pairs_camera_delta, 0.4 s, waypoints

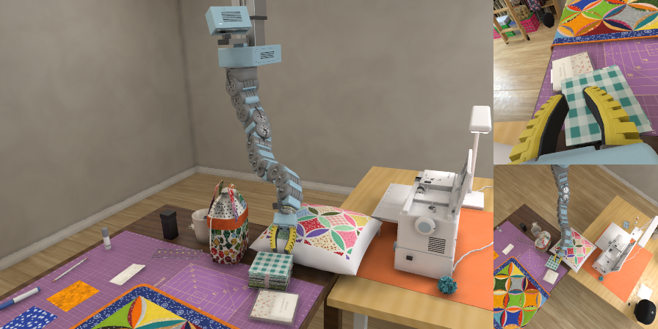R 117 296 1284, -21 80 -56, -95 -4 30, 26. Base. Camera 825, -6 -95 -31

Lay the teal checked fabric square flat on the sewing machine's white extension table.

position x=-5 y=+34 z=-3 rotation rx=+0.0 ry=+0.4 rz=+0.2 grip=-1
